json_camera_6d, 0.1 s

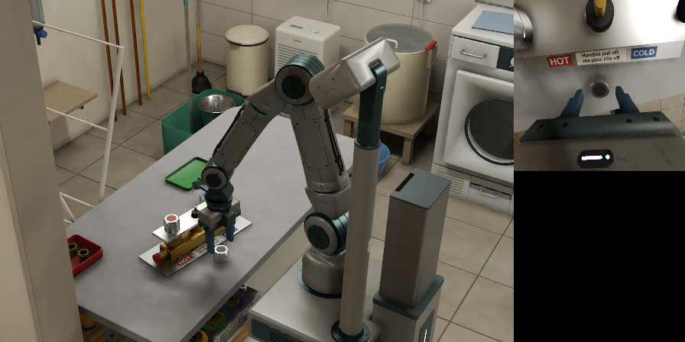R -96 190 2130, 0 84 55, 69 -40 61, 60. Base. Camera 1387, 0 -84 -55
{"arm": {"position": [-0.096, 0.190, 2.130], "rotation": [-0.725, -0.374, 0.578, 0.689, -0.399, 0.606], "gripper": 0.060}, "base": [0.000, 0.000, 0.000]}

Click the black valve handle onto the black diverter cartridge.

{"arm": {"position": [-0.097, 0.193, 2.132], "rotation": [-0.726, -0.373, 0.578, 0.688, -0.399, 0.606], "gripper": 0.060}, "base": [0.000, 0.000, 0.000]}
